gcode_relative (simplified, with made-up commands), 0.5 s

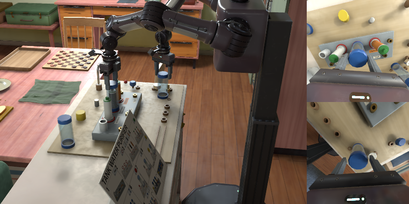R 383 -185 137, 0 0 -100, 86 -51 0, 71. L 593 51 182, 0 0 -100, -27 -96 0, 58. Base. Camera 179 1505 922, 13 -86 -49, -99 -15 0

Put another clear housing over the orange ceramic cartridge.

T1 G91 G1 X0.3 Y0.2 Z-0.5 A-0.4 B0.0 C-0.1 S71.4
T2 G91 G1 X-0.2 Y0.5 Z-0.2 A0.4 B-0.4 C-61.8 S55.3
